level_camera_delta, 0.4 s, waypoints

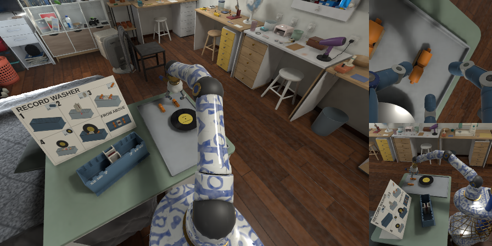R -53 621 785, 0 93 38, 86 -19 47, 58, tips 0 -37 147, 32 19 147, -32 18 146. Base. Camera 705, 0 75 66, 100 0 0

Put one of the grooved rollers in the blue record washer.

R498531514500500500490t500506500i496497500m504498500 B500500500
